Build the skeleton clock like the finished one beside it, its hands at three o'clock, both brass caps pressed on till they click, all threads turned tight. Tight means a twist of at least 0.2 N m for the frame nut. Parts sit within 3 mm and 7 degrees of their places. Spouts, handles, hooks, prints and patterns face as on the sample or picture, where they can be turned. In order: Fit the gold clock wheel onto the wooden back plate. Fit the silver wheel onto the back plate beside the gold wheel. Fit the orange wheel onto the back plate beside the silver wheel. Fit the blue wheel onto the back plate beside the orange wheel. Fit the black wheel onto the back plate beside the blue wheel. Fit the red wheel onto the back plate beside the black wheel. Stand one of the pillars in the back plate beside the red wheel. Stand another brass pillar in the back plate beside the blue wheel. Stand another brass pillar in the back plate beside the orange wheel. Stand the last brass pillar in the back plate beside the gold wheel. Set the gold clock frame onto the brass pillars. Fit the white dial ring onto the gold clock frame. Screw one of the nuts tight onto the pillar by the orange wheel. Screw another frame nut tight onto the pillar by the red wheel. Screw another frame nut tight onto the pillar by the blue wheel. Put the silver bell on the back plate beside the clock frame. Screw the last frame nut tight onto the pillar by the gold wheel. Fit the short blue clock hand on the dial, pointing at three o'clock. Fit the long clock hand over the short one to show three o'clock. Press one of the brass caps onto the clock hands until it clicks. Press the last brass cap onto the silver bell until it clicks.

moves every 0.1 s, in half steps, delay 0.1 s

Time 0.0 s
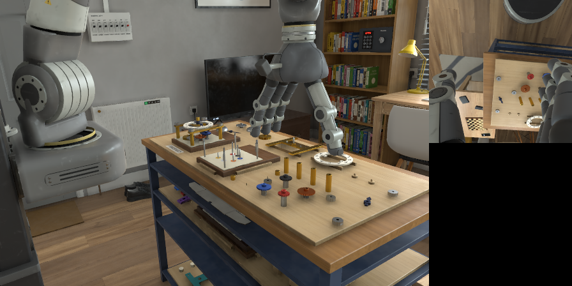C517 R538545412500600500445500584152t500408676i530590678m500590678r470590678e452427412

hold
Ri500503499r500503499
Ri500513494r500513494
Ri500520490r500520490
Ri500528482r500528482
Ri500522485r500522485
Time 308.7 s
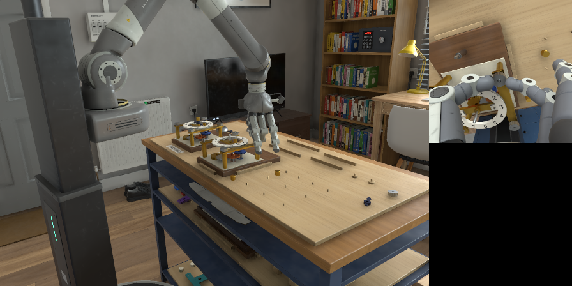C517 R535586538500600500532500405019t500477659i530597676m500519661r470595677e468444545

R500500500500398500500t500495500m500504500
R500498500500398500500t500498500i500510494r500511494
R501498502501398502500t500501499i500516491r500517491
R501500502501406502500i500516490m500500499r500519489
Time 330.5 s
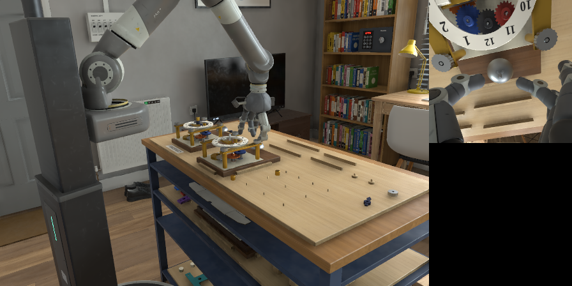C517 R537585560496600500474499596052t500462662i530612667m500537663r470609669e479446525

R500414500i500512491r500514489
R500428500i500507494r500511492
R501446502r500506495
R501464502i500502498
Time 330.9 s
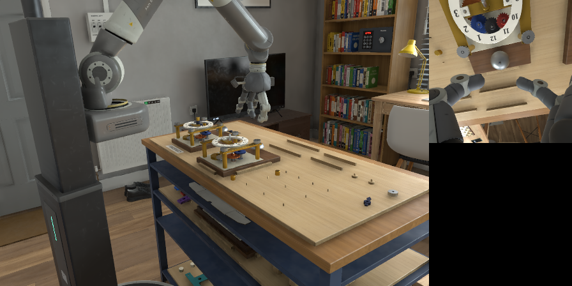C517 R537569560496600500473499596052t500461662i530623659m500537663r470624658e471439523

R500478500r500501499
Ri500501499
hold
hold
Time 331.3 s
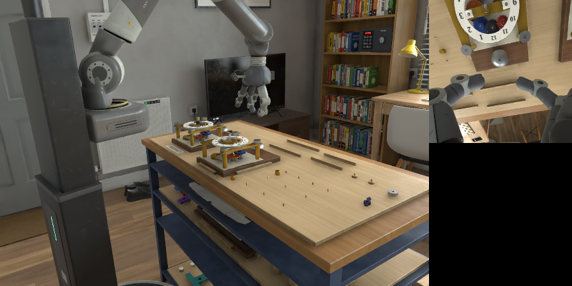C517 R537566560496600500474499596052t500461662i530624657m500537663r470625657e470439522

R500500500
B498500497
B489500487
B476501471
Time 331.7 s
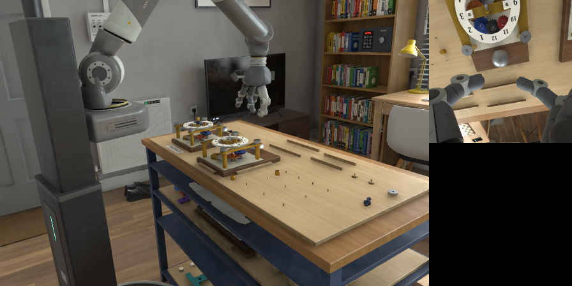C517 R537567559496600499474500597052t500461662i530624657m500537663r470625657e470439522

R499498494 B464501454
R498496492 B454502443
R499498498 B448503436
R499500498 B447503434
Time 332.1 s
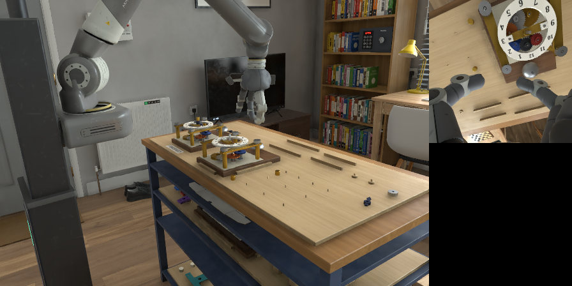C517 R531567528496600500489500599052t500461662i530624657m500537663r470625657e461439505

B450503439
B457502447
B467502460
R500500504 B480501475
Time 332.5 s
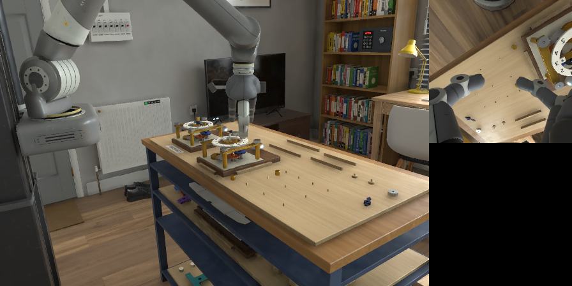C517 R516566492496600501507499600052t500461662i530624657m500537663r470625657e443439481

B495501490
R504502507 B510500489
B523500473
R505502497 B535499455
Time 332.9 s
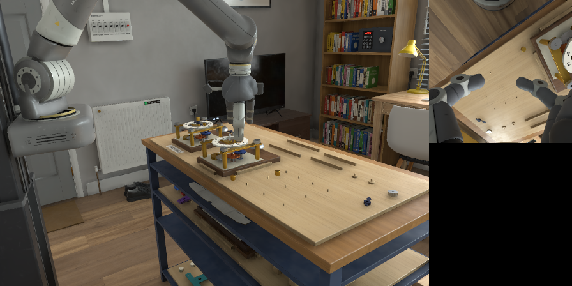C517 R516566486497600501511499599052t500461662i530624657m500537663r470625657e439438476

B545498442
R502502496 B552497435
B554497433
B552497436
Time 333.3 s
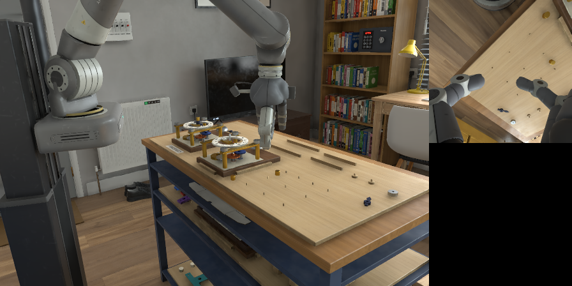C517 R535567465496600502529500596052t500461662i530624657m500537663r470625657e456439470

B545498444
B535498456
B523499471
R497496502 B510500488
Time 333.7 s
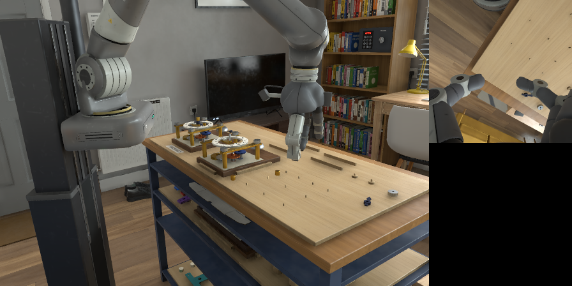C517 R549567444496600502544499590052t500461662i530624657m500537663r470625657e472439460

hold
hold
R498500501
hold
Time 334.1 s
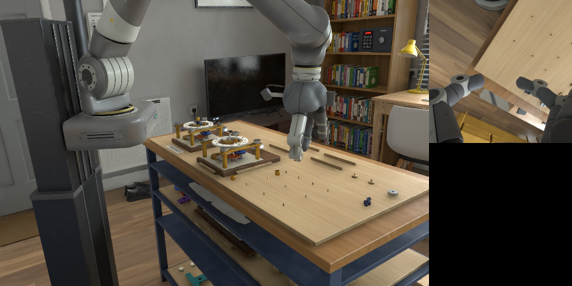C517 R549566443497600502544499590052t500461662i530624657m500537663r470625657e474439459

hold
hold
hold
hold
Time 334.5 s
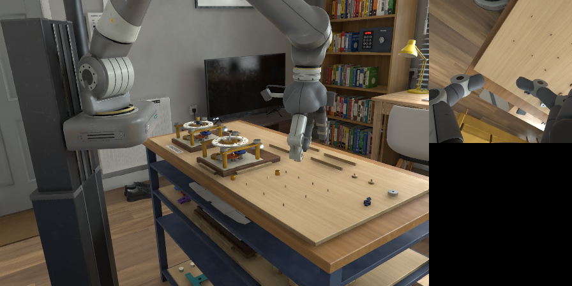C517 R549566443497600502544499590052t500461662i530624657m500537663r470625657e474439459

R512504504t500505496m500495497
R530512510499500498500
R551520518498502497500
R569526524498502497500m500497499
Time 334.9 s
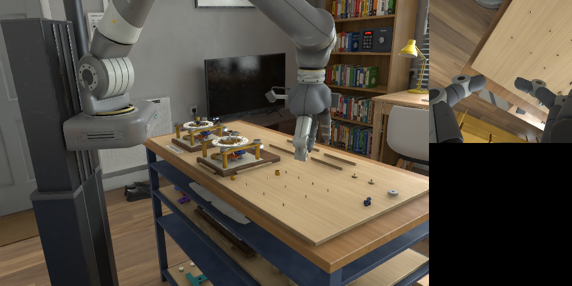C517 R553568444497600502544500590045t500465659i530624657m500533661r470625657e476440459

R586534529497502495500
R598540534496502493500
R605542537498502492500i500499501m500496499r500499501
R606540535498502492500t500501501i500501500m500499500r500501500
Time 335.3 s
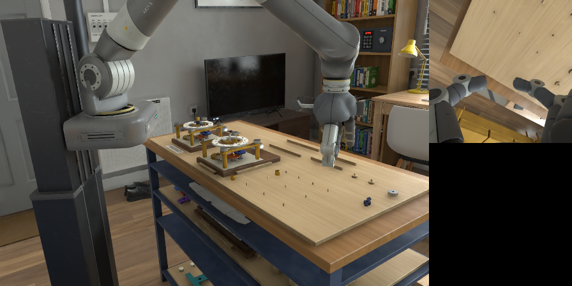C517 R573576451500600500546500589042t500466658i530624657m500531660r470625657e489450460

R605540534495502491500
R605542537495502491500t500501500
R605542537496502490500m500501500r500499501
R603542533496502490500
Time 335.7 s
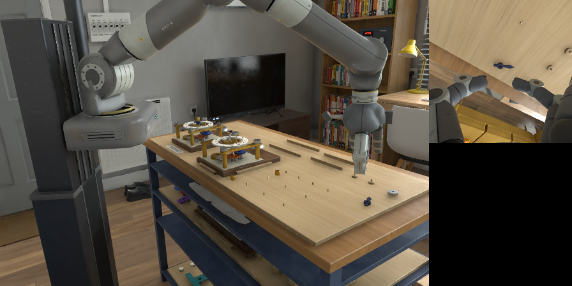C517 R596585459505600497548500588040t500467658i530624657m500530660r470625657e505467465

R592540531498502492500
R578538527496502493500
R561534519
R546530514499500494500
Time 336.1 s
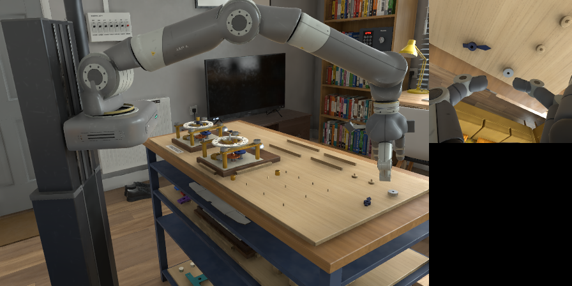C517 R615594465508600495549501587040t500467658i530624658m500530660r470624657e516488472

R529524508
R513518502
R504510500
hold
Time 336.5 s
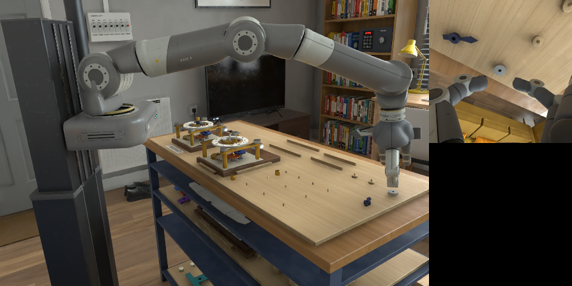C517 R620599467510599494549500587040t500467658i530624658m500530660r470624657e519499475

hold
hold
hold
R500510500t500505500m500496500
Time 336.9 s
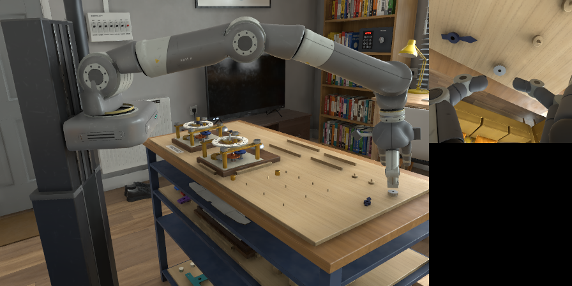C517 R621599467511599494549500587040t500467658i530624658m500530660r470624657e519499475

R500522500m500495500
R500532500t500505500m500495500
R500534500t500504500m500495500
R500526500m500495500
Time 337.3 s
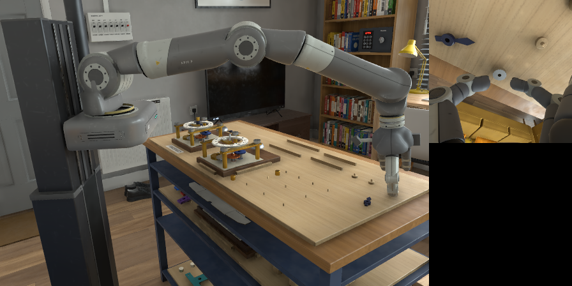C517 R621604466511599494549500587031t500472658i530624658m500526660r470624657e520502475

R500512500t500503500m500495500
R500504500t500503500i500501499m500495500
Rt500504500m500495500
Rt500504500m500495500
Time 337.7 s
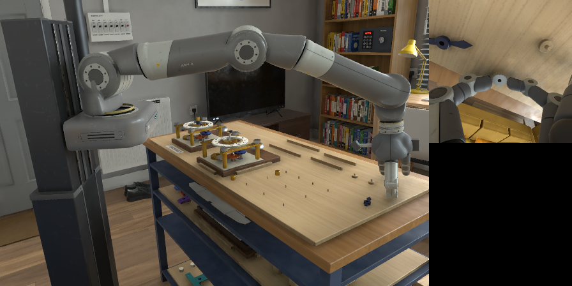C517 R621607466511599494549500587022t500474658i530624658m500520660r470624657e520505475

Rt500504500m500495500
Rt500499499m500499500
Rt500503498i500500499m500495497r500499501
Rt500506496i500496503m500490494r500495504
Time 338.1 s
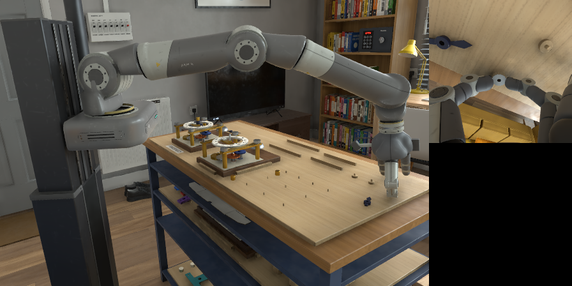C517 R621607466511599494549500587018t500476658i530623659m500517660r470624657e520505475

Rt500509495i500493506m500486492r500491507
R500498500i500493506r500492507
R500484500t500510495i500494504m500485493r500492506
R497462502i500495504r500492506
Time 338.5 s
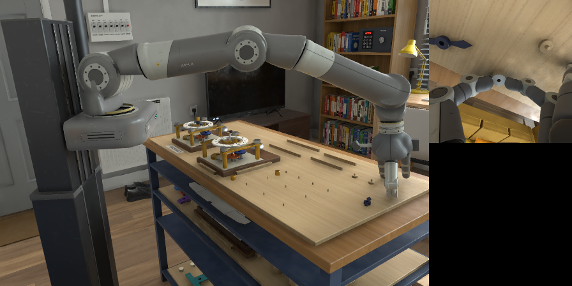C517 R621606467511599494549500587018t500476658i530613667m500517660r470616665e520504475

R482438509500492500500i500495503r500492505
R467424518500482500500i500494504m500485492r500492505
R448430530500474500500i500495503r500492505
R434448541498466501500i500495503r500492505
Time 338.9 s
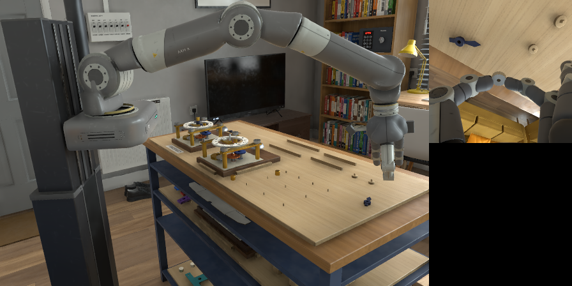C517 R616593469512599495541500591017t500476659i530607671m500517660r470607670e517490474

R422460548499460503500
R410470556501454502500
R398476560501448502500i500497501
R392480564501446502500
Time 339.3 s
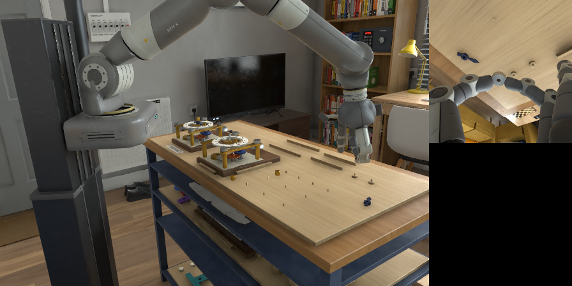C517 R598585481513599499509500600017t500476659i530603673m500517660r470600675e506467473

R391482567499444503500
R391484567499444503500i500496502
R391484567501444502500i500495502
R391482567502442503500
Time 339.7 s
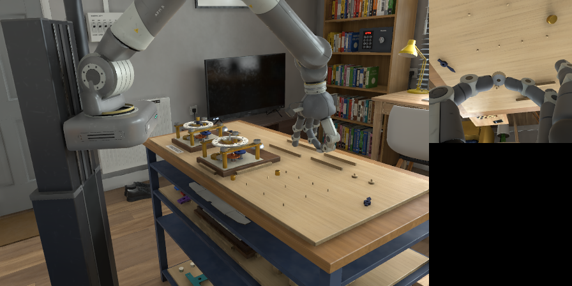C517 R574581496513599503467501594017t500476659i530600674m500517660r470600675e493451472

R391482567500442504500i500496501
R391482567499444503500
R392482569501444502500
R391482567501444502500
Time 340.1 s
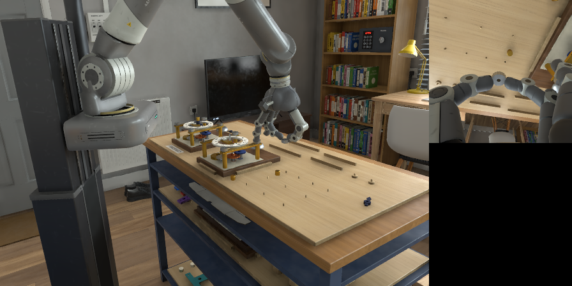C517 R546576513509599509426501568017t500476659i530594676m500517660r470600675e479438473

R393484566501444502500
R394484568500442504500
R395482569500442504500
R394482568501444502500
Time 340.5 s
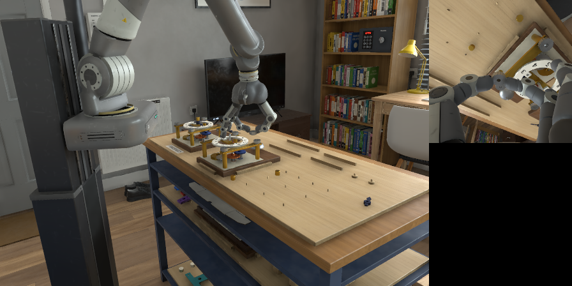C517 R523573527504599511405501530017t500476659i530594676m500517660r470600675e469432475

R392482569501444502500
R390486570501444502500
R397494568502444503500
R407510562502450503500
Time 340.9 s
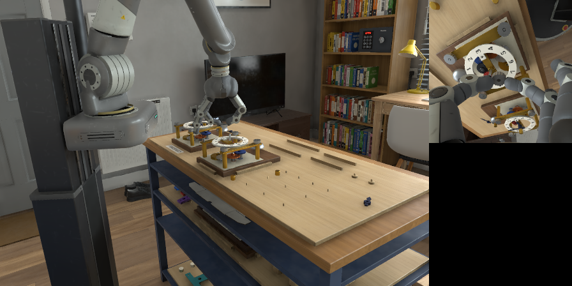C517 R501570540500599511400501493017t500476659i530594676m500517660r470600675e462428479

R424526552501460502500
R449540536501472502500
R470546521501484502500
R488538507501492502500
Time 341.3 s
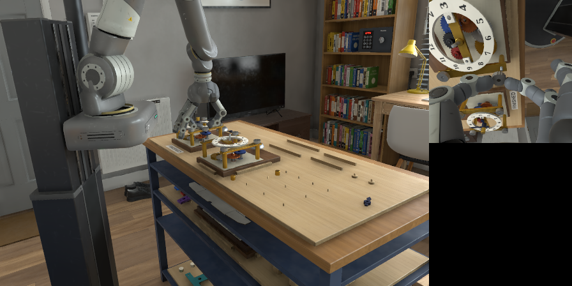C517 R486578550496599511406500465017t500476659i530594676m500517660r470600675e469431486

R497524502
R498510501
hold
hold
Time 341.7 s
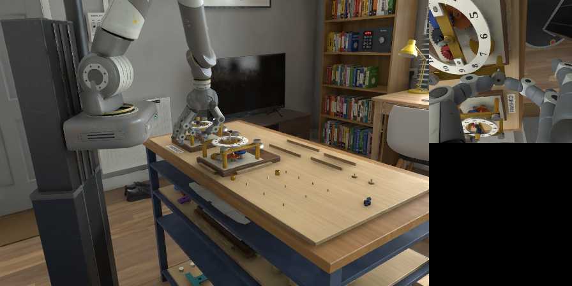C517 R486581550496599511407500464017t500476659i530594676m500517660r470600675e472433487

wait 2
R501504502501500502500
R501508502504500502500
R500510500504500502500
R499510498
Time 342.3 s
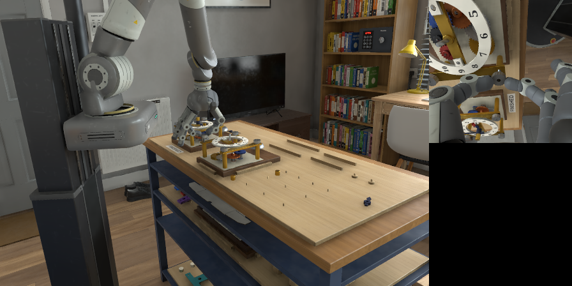C517 R486583551494599513407499464017t500476659i530594676m500517660r470600675e474434486

R500508500
R500508500
R500508500
R500510500
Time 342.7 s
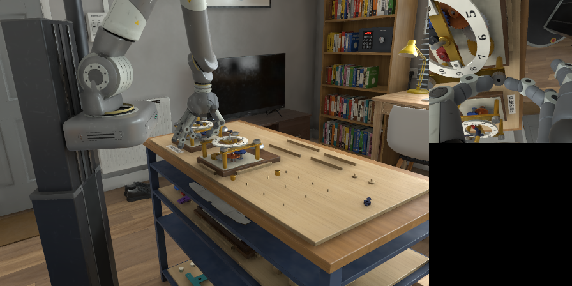C517 R486585550494599513407499464016t500476659i530594676m500516660r470600675e475435487

Rt500511495m500484492
hold
hold
R503504501500516500500t500512494i500501500m500481490r500500499
R503502501502534499500t500518490i500502500m500474483r500501499
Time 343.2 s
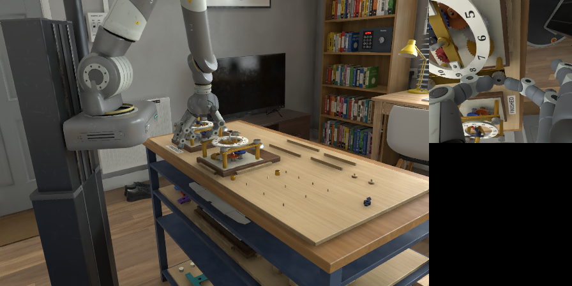C517 R486585550494599513407499465016t500477658i530594676m500517660r470600675e475435488

R501502502501560497500i500501500m500473483r500499500
R501502502499580498500t500518490m500472482r500497501
R501502502500586500500i500499501
R501502502500582500500r500496502
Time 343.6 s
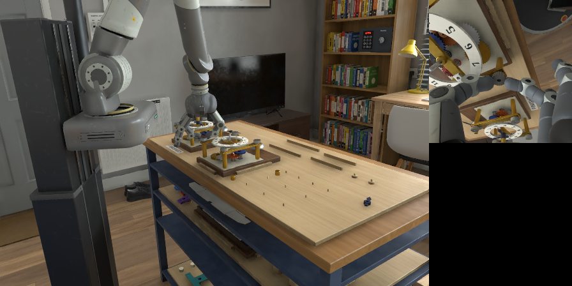C517 R486585551501599514400500506016t500477659i530596676m500517660r470599675e468431495

R501502502500576500500
R501502502500574500500
R501502502500574500500
R501502502500574500500
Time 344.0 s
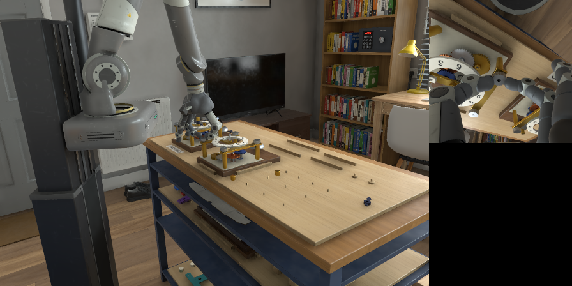C517 R486585551509599511420500561016t500477659i530595676m500517660r470595676e458428504

R501502502500576500500
R501502502500584500500
R501502502500590500500
R501502502500590500500
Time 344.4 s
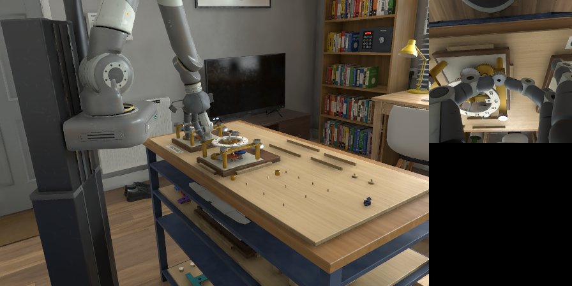C517 R486585551514599503476500597016t500477659i530595677m500516660r470595676e450428514

R503502501500586500500
R501502502500564500500
R500502500500530500500
hold
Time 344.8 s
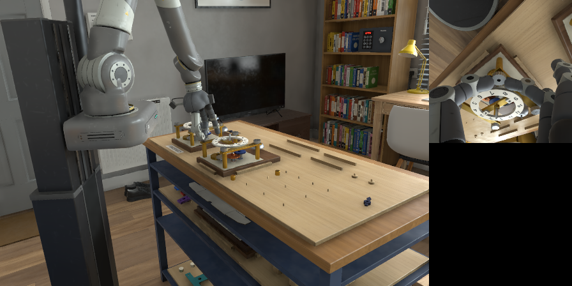C517 R486585551514599496527501596016t500477659i530595677m500516660r470595676e448429518

hold
R500502500502488499500t500514492m500478487
R500502500500472500500t500505498m500492497
R499502498501446502500t500499500m500501500
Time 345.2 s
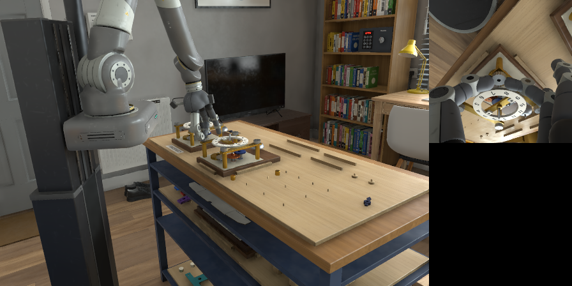C517 R486585551514599496527500596016t500477659i530595677m500516660r470595676e448429518

R499502498500422504500t500498500m500502500
R499502498499410506500t500496500m500504500
R501502497499410506500t500495500m500505500
R501502497499412506500t500495500
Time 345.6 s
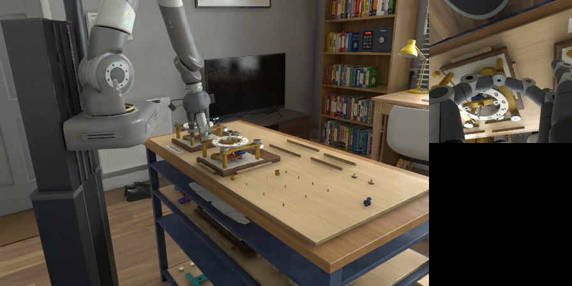C517 R486585551511599503466501594021t500475659i530595677m500519660r470595676e454428511

R499500498498412504500t500499500i500510495m500503500r500510495
R500500500498410504500t500501500i500517490r500517491
R502500499498406504500t500503499i500521487r500522486
R502500499495404503500i500518487r500519487e537510472
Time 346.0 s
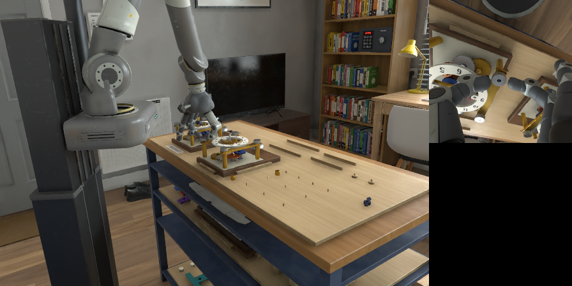C517 R486585551504600507414500551026t500473659i530606671m500522661r470607671e463430503

R502500499494402501500i500513490r500511491
R500500500496398500500i500508493r500508493
R502500499496396500500i500505496
R501500497494396499500r500504497
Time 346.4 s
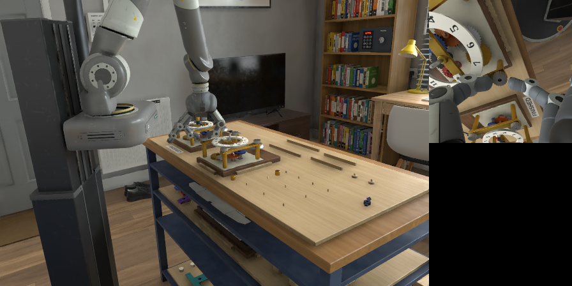C517 R486585551499600504403500477024t500475658i530622659m500522661r470622659e471433498

R500500500496396498500
R500500500497398495500
R502500499498432497500
R500500500499474498500
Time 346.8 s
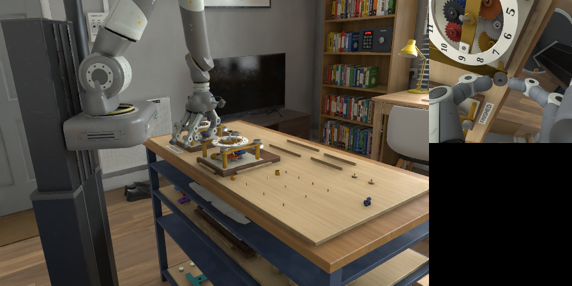C517 R486585550500600500441500419024t500475658i530624657m500522661r470625657e475435495

Ri500500499
hold
Rt500502500m500497500
R499500498500504500500t500505500m500494500
